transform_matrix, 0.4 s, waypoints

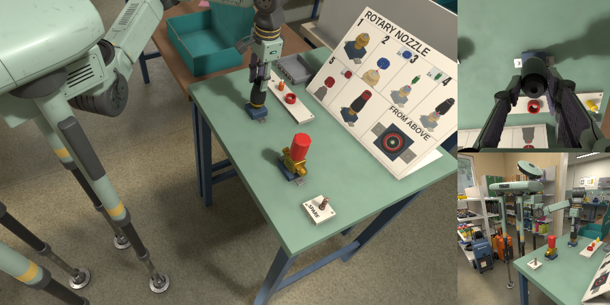R 605 -211 981, 0 -1 -100, 41 91 0, 35. Base. Camera 22 -611 1543, 46 40 -79, 69 -72 4
matrix: -0.913 0.408 0.003 0.605 0.408 0.913 -0.005 -0.211 -0.005 -0.003 -1.000 0.981; gripper: 0.035
base: 0.000 0.000 0.000

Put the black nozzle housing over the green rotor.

matrix: -0.436 0.900 0.010 0.606 0.900 0.436 0.001 -0.210 -0.003 0.010 -1.000 0.979; gripper: 0.027
